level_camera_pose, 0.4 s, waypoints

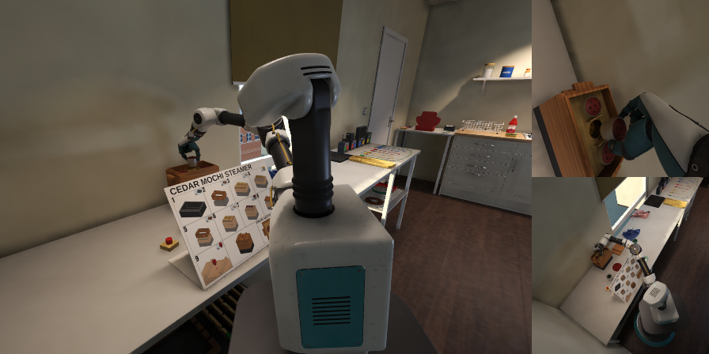R -335 294 1060, 8 94 33, -98 0 22, 27, tips 15 17 124, 15 73 125, 7 45 63, -10 42 56, -22 41 51. Base. Camera 1399, 0 34 94, 100 -1 0
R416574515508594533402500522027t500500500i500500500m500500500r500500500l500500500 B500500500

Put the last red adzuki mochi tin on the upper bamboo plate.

R416577514507594533402500521012t500513498i501487497r500499501l501499501
